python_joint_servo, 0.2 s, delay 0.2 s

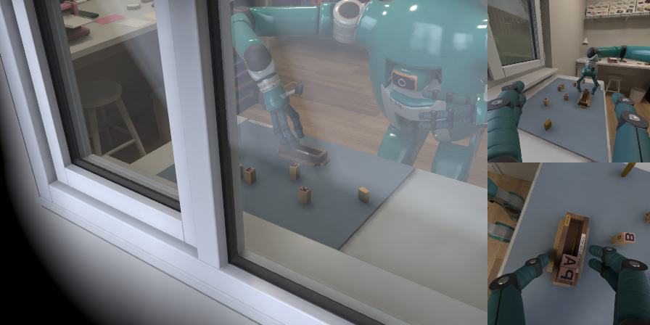R joints 89 84 -56 113 111 -66 29, 483 -175 817, -1 50 -87, 96 26 14, 60, tips 0 -39 146, 12 38 146, -12 38 146. L joints 38 62 14 121 -57 50 -133, 481 168 989, 33 -94 -7, -95 -32 -2, 126, tips 0 75 145, 12 -74 147, -12 -74 147. Torso joints 332. Camera 1596 551 1521, -67 -55 -50, -61 79 -5
right.servo_j([1.560, 1.459, -0.978, 1.966, 1.938, -1.148, 0.515])
right.gripper.move(0.060)
right.move_thumb(0.000, -0.039, 0.146)
right.move_index(0.012, 0.038, 0.146)
right.move_middle(-0.012, 0.038, 0.146)
left.servo_j([0.656, 1.076, 0.247, 2.119, -1.003, 0.872, -2.325])
left.gripper.move(0.126)
left.move_thumb(0.000, 0.075, 0.145)
left.move_index(0.012, -0.074, 0.147)
left.move_middle(-0.012, -0.074, 0.147)
torso.move(0.332)

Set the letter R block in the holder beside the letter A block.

right.servo_j([1.576, 1.591, -0.935, 2.037, 1.931, -1.099, 0.763])
right.move_index(0.012, 0.037, 0.146)
right.move_middle(-0.012, 0.039, 0.147)
